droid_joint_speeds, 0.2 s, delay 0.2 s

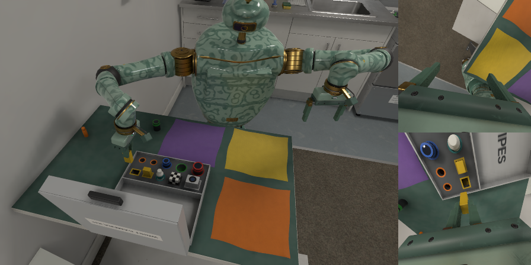R joints 104 70 -79 100 -145 136 -94, 493 -437 129, -5 -13 -99, 95 -31 -1, 17. L joints 135 64 -97 125 155 -123 104, 410 275 208, 0 0 -100, 0 -100 0, 110. Torso joints 203. Base. Camera 1104 -216 798, -73 4 -69, 4 100 1

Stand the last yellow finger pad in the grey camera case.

[-0.27, 0.02, 0.08, 0.04, 0.08, -0.30, 0.19, 1.00, 0.00, 0.00, 0.00, 0.00, 0.00, 0.00, 0.00, 0.00, 0.000, 0.000, 0.000, 0.00]
